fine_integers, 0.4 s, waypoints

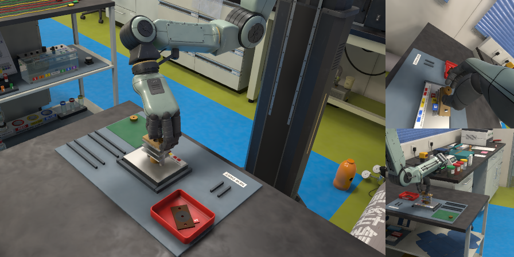R 578 33 113, 1 1 -100, 29 96 1, 30, tips 19 32 148, 31 80 150, 8 81 150, -14 49 79. Base. Camera 1066 585 641, -61 -57 -56, -71 70 8
57809,3289,11291,4596,31004,107,2963,1938,3173,14819,3066,8035,14987,845,8057,14969,-1351,4870,7927,0,0,0

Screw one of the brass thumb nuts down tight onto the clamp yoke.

57746,3369,11366,4675,31033,67,2584,1938,3373,14819,3066,7635,14987,845,7657,14969,-1351,4866,7876,10,0,-7
